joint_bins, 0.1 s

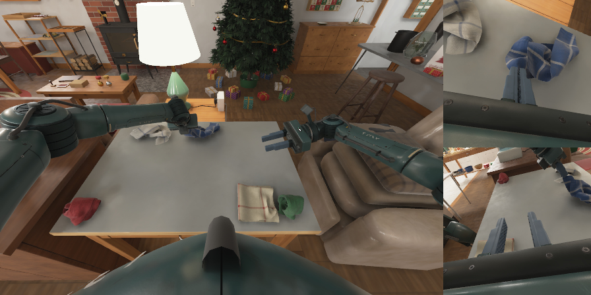R joints 62 48 -75 71 -28 70 -97, 511 -154 941, -8 96 -27, 100 8 -1, 36. L joints 84 22 -106 66 -122 53 69, 680 155 866, 57 7 -82, 13 -99 1, 2. Torso joints 390. Base. Head 0 45. Camera 110 0 1321, 71 0 -71, 0 -100 0

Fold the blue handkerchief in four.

128 128 128 128 128 128 128 83 133 132 130 137 133 137 128 7 128 128 128 128 128 128
